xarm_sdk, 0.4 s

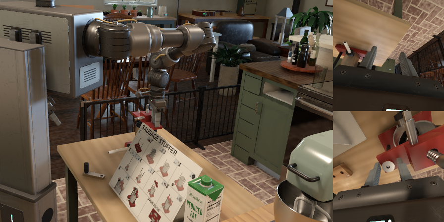R 445 -260 214, 0 0 -100, 75 66 0, 41. L 298 186 175, 43 -25 -87, 50 87 0, 56. Base. Camera -951 -851 852, 87 34 -36, 38 -92 7
right.set_servo_cartesian([445.1, -260.5, 213.6, -179.7, 0.0, 131.5])
right.set_gripper_position(314)
left.set_servo_cartesian([297.6, 185.7, 175.1, -179.8, 30.1, 150.1])
left.set_gripper_position(429)
base.move(0.0, 0.0, 0.0)

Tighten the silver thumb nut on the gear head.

right.set_servo_cartesian([445.1, -260.4, 213.6, -179.7, 0.0, 131.5])
right.set_gripper_position(5)
left.set_servo_cartesian([297.6, 185.7, 175.0, -179.8, 30.1, 150.1])
